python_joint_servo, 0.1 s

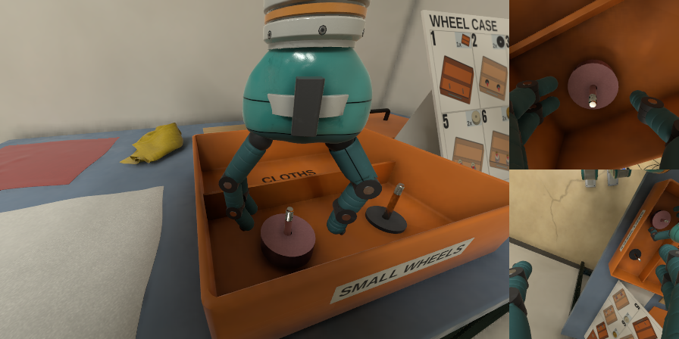R joints 112 52 -48 115 124 -110 8, 293 -83 343, 0 0 -100, 0 100 0, 126, tips 0 -75 146, 12 74 147, -12 74 147. L joints 84 62 -76 137 -96 83 38, 302 141 57, 1 -1 -100, 57 -82 1, 74, tips 0 46 146, 12 -45 146, -12 -44 147. Torso joints 478. Base. Head 45 30. Camera 172 64 197, 61 61 -50, 71 -71 0
right.servo_j([1.951, 0.906, -0.841, 2.000, 2.159, -1.924, 0.140])
right.gripper.move(0.126)
right.move_thumb(0.000, -0.075, 0.146)
right.move_index(0.012, 0.074, 0.147)
right.move_middle(-0.012, 0.074, 0.147)
left.servo_j([1.465, 1.073, -1.319, 2.385, -1.683, 1.451, 0.663])
left.gripper.move(0.074)
left.move_thumb(0.000, 0.046, 0.146)
left.move_index(0.012, -0.045, 0.146)
left.move_middle(-0.012, -0.044, 0.147)
torso.move(0.478)
base.move(0.000, 0.000, 0.000)
head.move(0.786, 0.523)

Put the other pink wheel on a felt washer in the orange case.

left.servo_j([1.505, 1.091, -1.279, 2.392, -1.608, 1.475, 0.658])
left.move_thumb(0.000, 0.047, 0.146)
left.move_index(0.012, -0.046, 0.146)
left.move_middle(-0.012, -0.045, 0.147)
